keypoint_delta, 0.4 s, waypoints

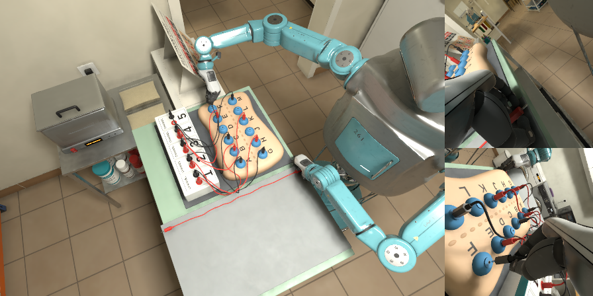R -88 919 680, -26 94 -22, 49 -6 -87, 0, tips 13 43 123, 17 51 125, 6 45 63. L 281 1042 409, 0 100 0, 41 0 -91, 11, tips 18 -29 106, 17 -66 108, 7 -43 74. Base. Camera 1896, -3 89 45, 100 3 0

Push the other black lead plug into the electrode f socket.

R497508498502501506506501499t504520491i504481491m500500500 L500501500t500500500i500499500 B500500500
